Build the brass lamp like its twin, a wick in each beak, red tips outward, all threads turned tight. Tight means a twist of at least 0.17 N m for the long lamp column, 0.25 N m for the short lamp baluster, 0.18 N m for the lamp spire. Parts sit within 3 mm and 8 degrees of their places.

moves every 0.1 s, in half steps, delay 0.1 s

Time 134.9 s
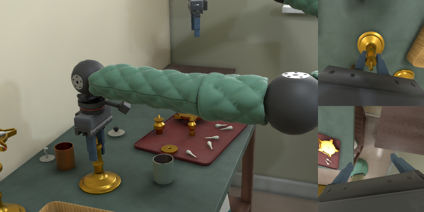C521 R533593682500600500497500600110e637563750 L456635512500600500462500408028e565573445

L504498497500472500507
L504498497500436500500e491502520
L502498498500404500500
L502496498500386502500
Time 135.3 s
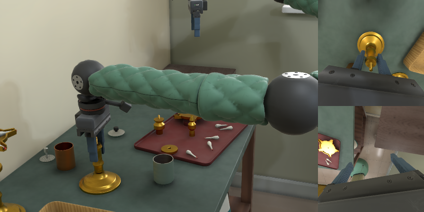C521 R532594682500600500497500600110e637563750 L456635511500600500492500400035e565572445

L504496497500384500500
L504496497502384500500
L502496500502382500500
L502498498500382500500e493502519
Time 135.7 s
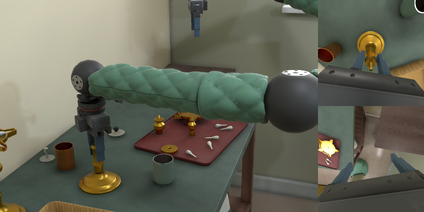C521 R533594682500600500497500600110e637563750 L456635511500600500568500427035e565572445

L502496498500386500500
L502496498500384500500
L504498499500384500500
L504498499500382500500
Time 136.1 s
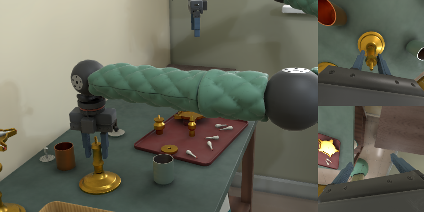C521 R533594682500600500497500600110e637563750 L455635511500600500600500500035e565571445

L504498497500382500500e489498522
L502498498500384500500
L502496500500384502500
L502496500500382502500
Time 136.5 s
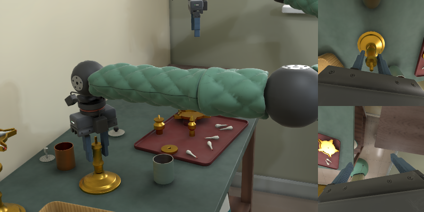C521 R533594682500600500497500600110e637563750 L455635511500600500567500575035e565569445

L504496497500384500500
L502496498500384500500
L502496498500382500500
L502496498502382500500e489498522
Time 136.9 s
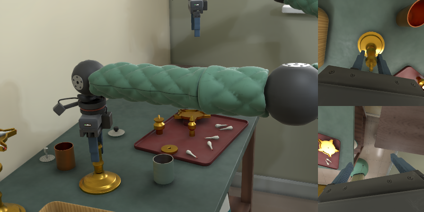C521 R533594682500600500497500600110e637563750 L455635511500600500480500598035e565568445

L504498497502382500500
L504496497500384500500
L504498497500384500500
L502496500500384500500
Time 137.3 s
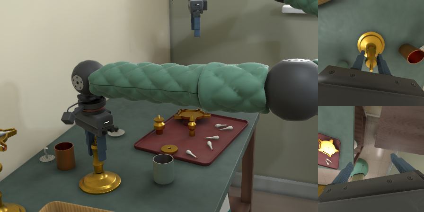C521 R533594682500600500497500600110e637563750 L456635511500600500414500551035e565566445

L502498500500382500500
L502498500500384500500
L502496498500384500500
L504496497500396500500
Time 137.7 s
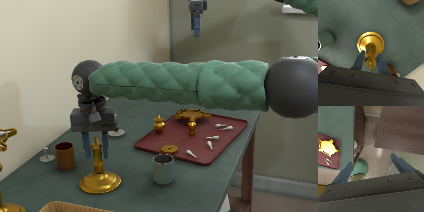C521 R533594682500600500497500600110e637563750 L456635511500600500402500481035e565565446

L504496497502412500464e489500522
L502498498502448500500
L502496498500476500500
hold
